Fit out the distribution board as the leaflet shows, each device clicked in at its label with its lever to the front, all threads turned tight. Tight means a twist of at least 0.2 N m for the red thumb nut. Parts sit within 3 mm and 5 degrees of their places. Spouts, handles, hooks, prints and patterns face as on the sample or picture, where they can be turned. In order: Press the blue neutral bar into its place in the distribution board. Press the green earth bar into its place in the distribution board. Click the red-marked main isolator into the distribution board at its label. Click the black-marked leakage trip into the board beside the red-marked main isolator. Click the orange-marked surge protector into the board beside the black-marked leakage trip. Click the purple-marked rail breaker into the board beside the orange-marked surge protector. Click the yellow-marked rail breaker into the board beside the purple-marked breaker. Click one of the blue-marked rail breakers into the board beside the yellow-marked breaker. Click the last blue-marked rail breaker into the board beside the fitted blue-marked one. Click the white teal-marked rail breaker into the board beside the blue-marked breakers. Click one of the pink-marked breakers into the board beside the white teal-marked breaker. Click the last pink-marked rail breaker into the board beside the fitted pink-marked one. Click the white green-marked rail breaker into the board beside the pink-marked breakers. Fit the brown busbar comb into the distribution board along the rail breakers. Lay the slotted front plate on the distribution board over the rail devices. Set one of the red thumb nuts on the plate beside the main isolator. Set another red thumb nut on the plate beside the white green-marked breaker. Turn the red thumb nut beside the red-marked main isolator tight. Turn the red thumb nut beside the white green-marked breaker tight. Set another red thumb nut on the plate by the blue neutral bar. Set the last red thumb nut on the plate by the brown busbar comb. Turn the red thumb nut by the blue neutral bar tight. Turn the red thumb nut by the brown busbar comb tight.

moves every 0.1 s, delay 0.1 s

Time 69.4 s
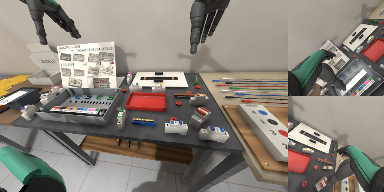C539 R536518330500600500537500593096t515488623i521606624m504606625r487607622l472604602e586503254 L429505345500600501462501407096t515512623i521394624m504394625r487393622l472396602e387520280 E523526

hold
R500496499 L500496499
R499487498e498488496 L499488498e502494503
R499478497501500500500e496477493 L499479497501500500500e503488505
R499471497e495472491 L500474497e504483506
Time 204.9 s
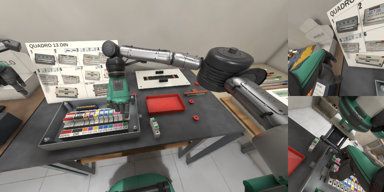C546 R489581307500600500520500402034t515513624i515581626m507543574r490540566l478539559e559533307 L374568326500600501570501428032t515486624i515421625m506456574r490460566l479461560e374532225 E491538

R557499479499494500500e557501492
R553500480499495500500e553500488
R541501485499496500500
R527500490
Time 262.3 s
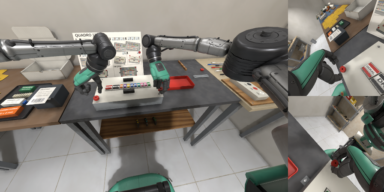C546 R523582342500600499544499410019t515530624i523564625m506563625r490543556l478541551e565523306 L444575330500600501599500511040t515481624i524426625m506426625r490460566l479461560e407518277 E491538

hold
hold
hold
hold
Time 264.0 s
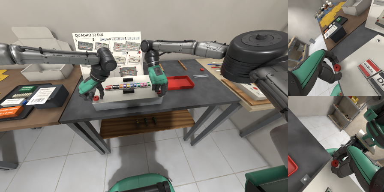C546 R522587342501600501544501410019t514530624i523564625m506564625r490543556l478541551e565524306 L443586330501600501600499510026t515474624i524432625m506433625r490460566l478461560e409515278 E491538

Lt500500499i499500500m500499500
Lt500495498i499499500m500500499r500500499l500500499
Lt501487496i499502499m500503498r500500497l501500497
Lt502483495i499506498m500507497
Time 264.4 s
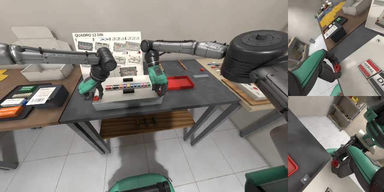C546 R522587342501600501544501410019t514530624i523564625m506564625r490543556l478541551e565524306 L443586330501600501600499510023t515472624i523434625m506434625r490460566l478461559e409515277 E491538

Lr500500497
Lt501483495i499508498m500508497r500500497l501499497
hold
Li500507498r500500497
Lr500500497l500500498
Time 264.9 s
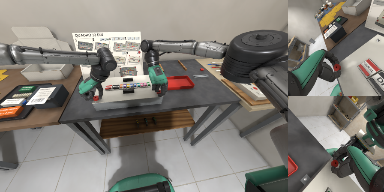C546 R522587342501600501544501410019t514530624i523564625m506564626r490543556l478541551e565524306 L443586330501600501600499510020t515470624i523436625m507435624r490460561l479460555e409515278 E491538

R500499500500502500500 L500499499499502500500t502483495m499507498l500500498
R500499500500514500500t502515496 L500499499499513500500t502484495i499505499r500499497l500500498
R500499500500528501500 L499499500500527500500
R500499500500543502500t503514496e521503497 L499499500500543500500t501485496m500506498l500499498e477491481
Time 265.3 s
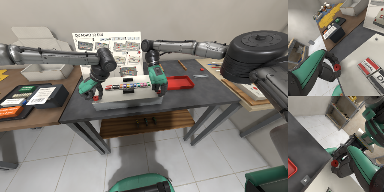C546 R522587342502600501536500407019t513530624i523564625m506564626r490543556l478541551e565525306 L443586330501600500600499502019t516470624i524436625m506436625r490460558l479460553e408515277 E491538

R501499500500554501500i499492498 L499500500500554500500r499499499
R500499500500559501500e542500489 L499500500500559499500t499485496e463496465
R500499501500561501500 L499500500500560499500r499499499l500499499
R500499501500561501500e552496478 L499499500501559499500e462507457
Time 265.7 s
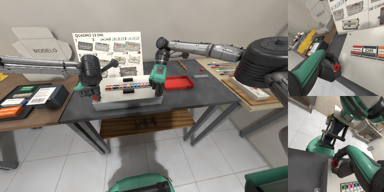C546 R522587342501600500465501406020t514530624i523564625m506564626r490543556l478541551e578526304 L443586330500600499576499435019t516471624i523436625m506437624r490459557l479459551e396513266 E491538

R500499501500560501500 L499500500501557499500
R500499501500558501500e546492470 L499500500501554499500
R500499501501555501500 L500500500500550499500
R500498500501550501500 L500500501500546499500
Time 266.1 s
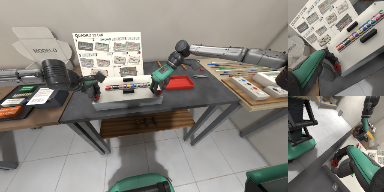C546 R522587342502600499406501466020t515530624i524565625m506564625r490543556l478541551e598524293 L443586330500600499502499400019t517470624i524436625m506436625r490458556l478458551e383517250 E491538

R500498500501546501500e522486477 L500500501500542499500e496506492
R500498501501542501500 L500499501501539498500e497511496
R500498501500538501500 L500499501501537498500e498520502
R499498500500535501500e503487492 L500499501501536499500t498486496r500499500
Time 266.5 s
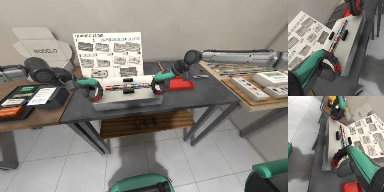C546 R522587342501600500406501534020t515530624i524565625m506563625r490543556l478541551e607519284 L443586330499600499443499418019t516470624i524436625m506436625r490458556l478458551e380521245 E491538

R499498500500535500500e503498496 L501499501500537499500
R500499500500536500500e502510501 L501499501500539499500
R500498500500540500500e498511506 L501499501500543500500
R501498500500546500500 L501499500500550500500
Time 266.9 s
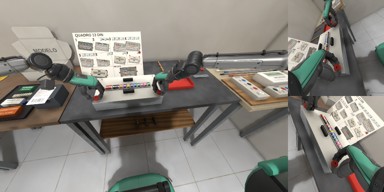C546 R522587342500600499435501576020t514529624i523564625m506563625r490543556l478541551e609517281 L443586330500600500408500460019t516470624i524436625m506436625r490457556l478458551e381527250 E491538

R500498501500552500500 L501499500500556499500
R500498501500556500500 L501499500500558499500
R500497500500558499500e457489530 L501499500500560500500e539503541
R501497500500559499500m500495498 L501499500500561500500e543494538
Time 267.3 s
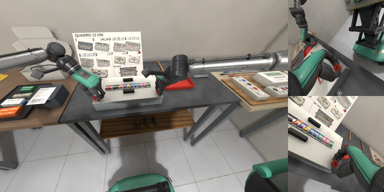C546 R522587342498600499503501600020t514529624i523564625m506563625r490543556l478541551e601517289 L443586330500600501407500536019t516470624i524436625m506436625r490457556l478458551e392531266 E491538

R501497500500560499500e447493527 L501499500500561501500
R500497500500561499500e449497523 L501499499500560501500
R500497500499555499500 L501499499500554501500
R500497499499544499500e467500510 L501499499500544502500e521494512
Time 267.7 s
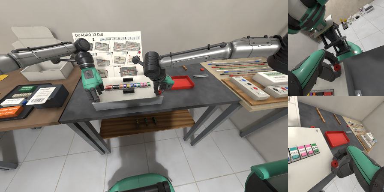C546 R522587342498600501579501562020t513528624i523563625m506563625r490543556l478541551e581514300 L443586330501600501469499595019t516470624i524436625m506436625r490457556l478458551e408529279 E491538

R500497499499529499500t503508498i500497499m500497499e476494505 L501499499500530502500t499493498i500503499m500503499
R500497499499514499500t501500500i500501500m500499500 Lt500501500i500501500m500500501
Rt501499500m500501500 L500499499500504501500i500499500m500499500
Rt501498500i500502500m500501499 Lt500501500i500498500m500498500
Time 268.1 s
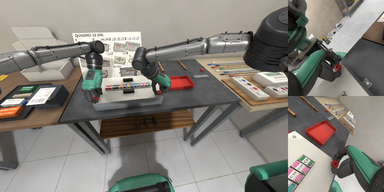C546 R522587342499600501598500521021t513528624i524564625m506564626r490543556l478541551e571514303 L443586330501600501513499599020t516471624i524435625m506435625r490457556l478458551e414527282 E491538

Rt500498500i500502500m500502499 Lt500501500i500497500m500497499
Rt500498500i500503500m500503500 Lt500502500i500497500m500497500
R500499499500500500500t501496500i500505500m500506500r500498504l500500502 Lt499506500i500496500m500496500r500500503l500501503
Ri500505500l500499503 Lt499505500m500496500r500501504
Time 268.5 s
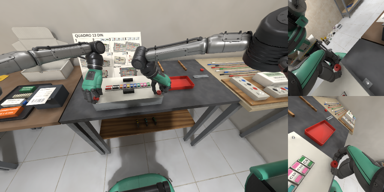C546 R522587342500600500598500521026t513525624i523566625m506566625r490543556l478541551e571514303 L443586330501600500514500599025t516473624i524432625m506433625r490457556l478458551e414527282 E491538

Rt502498500r500498507l501498506 Lr500503505l501502506
Rr500500504l500499503 L500499500i500499500r500502505l501501503
Rr500500504 Lr500500504l500500502
Rl500500502 Lr500499503l500500502
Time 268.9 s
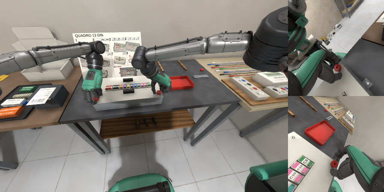C546 R522586342500600501598500521034t515522624i523571625m506571625r490541562l478540556e571514303 L443586330500600500514500599034t516478624i524429625m506429625r490460562l479460556e414527283 E491538

Rr500500502 Lr500500502
Rr500500502 Lr500500502
Rl500500502 Ll500500502
R500500500500493500500t500499500i500502500m500502500r500499501 L500499500500493500500t500501500i500498500m500498500r500500501
R499501500500480500500r500499501 L499499500500480500500
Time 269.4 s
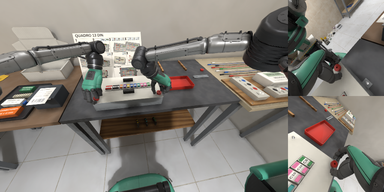C546 R522586342500600501598500522034t515522624i524571625m506571625r490541565l478540558e572514303 L443586330500600500513499599034t515478624i524429625m506429625r490459565l478460559e414528282 E491538

R499500499500464500500l501500501e520491492 L498499499500464500500l501501501e487502495
R500498499500451500500t500499500 L499498499500450501500
R500497499500443500500e543493481 L500497499500443500500e468501480
R500498500500441500500 L500498499500441500500
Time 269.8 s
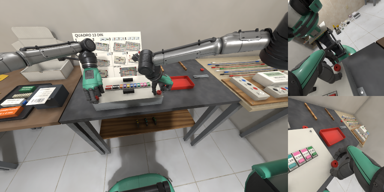C546 R522586342499600500569501572037t515521624i524573625m506573625r490540566l479540560e584510297 L443586330499600501456499590036t515479624i524427625m506427625r490459566l479461560e405528277 E491538

R501499500500441500500e549505473 L500498499500440500500e459498466
R501500500500442501500 L500499499500440500500
R500499499500446501500e540511472 L500499500500442499500
R501499500500450501500 L500499500501446499500
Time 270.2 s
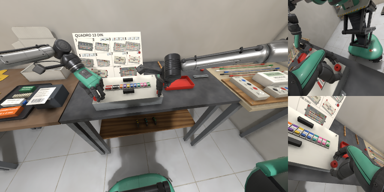C546 R522586342500600499500501600037t515521624i524573625m506573625r490540566l479540560e600513289 L443586330498600500406498534037t515479624i524427625m506427625r490459566l479461560e392528266 E491538

R500499500500454501500 L500499499501450500500e476492462
R501500501500458501500 L501500499501454500500
R501500502500461501500 L501499500501457500500
R500500502500463501500e504517501 L501499500500460500500e492487481
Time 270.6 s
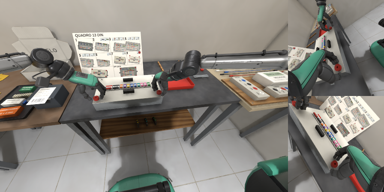C546 R522586342501600499436501577037t515521624i524573625m506573625r490540566l479540560e609517282 L443585330499600500408499460037t515479624i524427625m506427625r490459566l479461560e382525251 E491538

R500500501500463501500e501525505 L500499500500462500500
R501500501500462500500 L500500500500462500500
R501500501500460500500 L501500500500462500500e498499497
R500499500500457500500 L501500500500461500500e500506504
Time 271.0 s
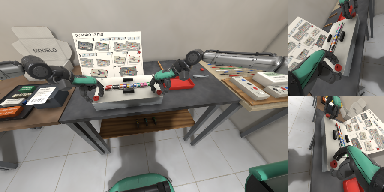C546 R522586342500600499405501532037t515521624i524573625m506573625r490540566l479540560e609525284 L443585330499600499445499417037t515479624i524427625m506427625r490459566l479461560e380520245 E491538

R499500500500452500500 L499500500500456500500
R499500500500447500500e465507528 L500500501500450501500
R500499500500443500500 L501499502500446501500
R500500500500441500500 L501499501500444501500
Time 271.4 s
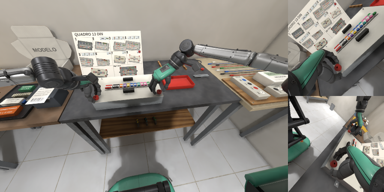C546 R522585342501600499407500463037t515521624i524573625m506573625r490540566l479540560e599529293 L443585330501600499506499400037t515479624i524427625m506427625r490459566l479461560e382520249 E491538

R500502499500440499500e448498525 L500501500500442501500
R499500500500440499500t500501500 L499500501499440501500t500499500i500501500m500502500e539493545
R500499500501440499500t501505499i500498500m500498499r500500499l500500499e453493515 L500501500499439501500t500495499i499502500m500501500l500500499
R501501500501442498500t500501500m500498500r499500500l500499500 L501501499499442502500t500499500i500501500m500502500l500499500
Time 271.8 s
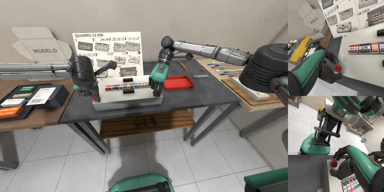C546 R522586342499600500469500405037t515521624i524573625m506573625r490540566l479540560e578529304 L443585330502600500579499438036t515479624i524427625m506427625r490459566l479461560e395517266 E491538

R501499500501452498500t500505500i500498500m500497500r500500499 L501500499499452502500t500495499i500502500l500500499e533496524
R501502499501464498500t500501500i500498500r500500501 L501502498499465501500t499499500i500503500m500502500l500500501e525492515
R501500500501481499500t500506500i500493500m500494500 L501499499500481500500t500493500i500508500m500507500
R500500500500494499500t500509500i500489500m500489500 Lt500491500i500511500m500511500
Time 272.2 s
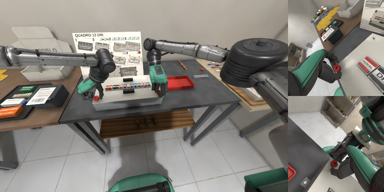C546 R522586342499600500539500408031t515525624i523571625m506570625r490540566l479539560e567527306 L443586330500600501600500505030t515475624i524430625m506429625r490459566l479461559e409515277 E491538

Rt500503500i500499500m500499500r500500499 Lt500499500i500501500m501500500l501500500
Rt501507498i500499499m500499499r500500497l500501498 L499500500t500496499i499501499m500500499r500500499l501500498
Rt501513496i499497498m500497497l501500497 Lt501490497i499502498m500502498r500500497l501500497
Rt501514496r500500497 Lt501488496i499505498m500504498
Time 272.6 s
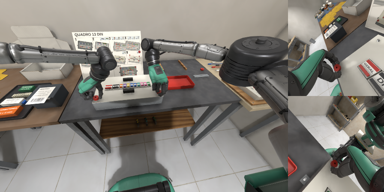C546 R522586342500600500544500410023t515528624i524566625m506566625r490540565l479539559e566527306 L443585330500600500599500510023t515473624i524435625m506433625r490459566l479461560e409515277 E491538

Rt501514496i499494499m500494498r500500497l501501497 Lt501489497m500504499r500500497l501500497
R501499499500503500500r500500497l501500497 L500499499500503500500t501489497i500505499m500504499r500500497
R501499499500515500500r500500497e504499499 L500499499500515500500t501487497m500505499l501500497
R500500499501529500500r500500497l500500498 L499499500500529500500i499506499r500500497
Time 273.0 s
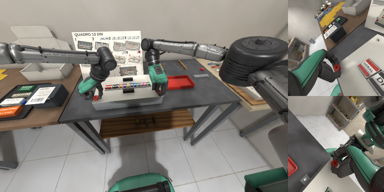C547 R522586342500600500542500409020t515530624i523565625m506564624r490540562l479540555e566527306 L443586330500600500600500508020t515471624i523436624m506435624r490460562l479461556e409515277 E491538

R500500499501544500500t502514496l500500498 L499500500500544500500t500488497i499505499l500500498e477491480
R500500500500555500500r500501497e532503493 L499500499500554500500t500489497i499503499m500503499r500499497l500500498
R500500500500559500500l500501498 L499500499500559499500t500487496m500504498l500499498
R500500500500560501500 L499500500500560499500t500486496i499504499r500499498e460504459
